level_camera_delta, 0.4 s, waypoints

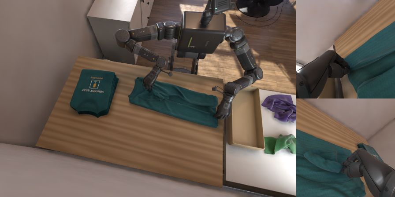R 0 1018 531, -11 98 -13, -66 -18 -73, 0, tips 14 39 125, 22 50 126, 6 50 127, -13 47 122, -28 49 109. L 471 1035 319, -5 98 -19, 28 19 94, 0, tips 15 -41 125, 21 -53 127, 2 -50 127, -12 -47 122, -28 -49 110. Base. Camera 1070, -1 92 40, 100 1 0

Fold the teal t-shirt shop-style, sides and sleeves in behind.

R500509501t505538480i496477488m498487493r500500500l500500500 L500504501499500501500t506460479i498523489m504514492r500500500l500500500 B500500500
